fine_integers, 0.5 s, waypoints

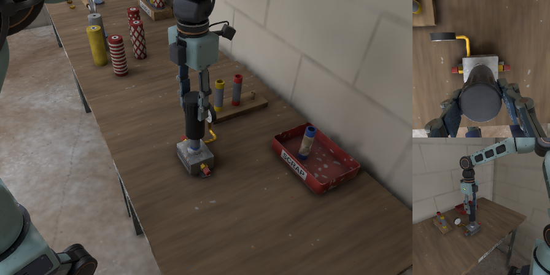R 505 -72 197, 0 -1 -100, -9 -100 1, 53. Base. Camera 85 -510 662, 53 50 -68, 70 -72 2
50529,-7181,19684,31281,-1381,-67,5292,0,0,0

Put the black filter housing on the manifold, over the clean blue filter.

50450,-7106,15263,31290,-1379,-27,3636,-22,3,0
